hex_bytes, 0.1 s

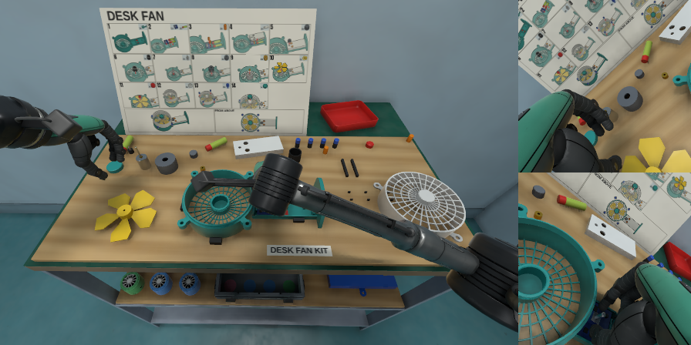R 9 422 294, -1 100 3, 5 -3 100, 11, tips 15 28 124, 16 63 125, 7 45 64, -10 42 56, -22 42 51. L -297 334 314, 0 100 0, -15 0 -99, 32, tips 15 -23 124, 23 -70 125, 7 -70 125, -10 -40 66, -22 -40 60. Base. Head 0 40. Camera 469, 0 75 66, 100 0 0

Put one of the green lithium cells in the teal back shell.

8028067AF800800800E4F8008008008008008008007DA82680080083380080D7F3800800800800800800AA0800800800800800800800800800800800800800800800800800800800800
